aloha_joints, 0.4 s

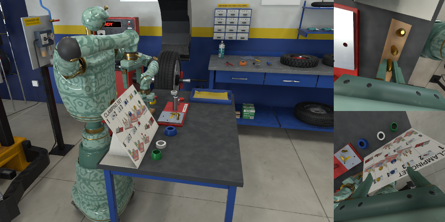R joints 136 51 -111 119 -97 107 -135, 380 -220 339, 0 0 -100, -26 -97 0, 95. L joints 71 32 -95 120 94 -103 32, 336 98 45, 1 0 -100, -100 -1 -1, 15. Torso joints 370. Base. Camera 817 -1324 723, -21 88 -41, 97 23 -1
[1.231, 0.566, -1.653, 2.094, 1.644, -1.792, 0.565, 0.14, 2.366, 0.884, -1.931, 2.083, -1.700, 1.876, -2.365, 0.86, 0.370, 0.000, 0.000, 0.000]

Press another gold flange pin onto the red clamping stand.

[1.326, 0.582, -1.618, 2.092, 1.773, -1.823, 0.545, 0.00, 2.365, 0.883, -1.932, 2.081, -1.700, 1.875, -2.365, 0.86, 0.370, 0.000, 0.000, 0.000]
